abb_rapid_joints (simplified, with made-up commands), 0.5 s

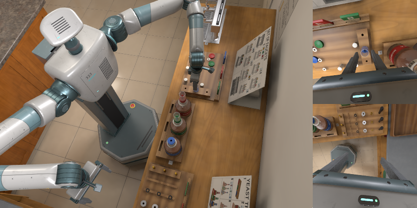R joints -10 123 12 124 118 -73 36, 427 -430 383, 0 0 -100, 0 -100 0, 128. L joints 91 60 -113 120 -101 70 -103, 490 336 108, 0 0 -100, 26 -97 0, 51. Torso joints 742. Base. Camera 819 -334 1345, -34 31 -89, 84 52 -14
T_ROB_R: MoveAbsJ [-9.6,122.6,11.9,123.5,117.8,-73.2,35.5], v10, fine, tool0;
T_ROB_R: g_MoveTo 128.0;
T_ROB_L: MoveAbsJ [90.7,60.2,-113.2,119.6,-101.3,70.4,-103.5], v10, fine, tool0;
T_ROB_L: g_MoveTo 50.8;
Set_torso [742.3];
Set_base [0.0,0.0,0.0];

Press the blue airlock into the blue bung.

T_ROB_L: MoveAbsJ [86.2,58.8,-114.1,117.3,-105.2,67.0,-102.9], v80, fine, tool0;
Set_base [0.0,0.2,0.0];
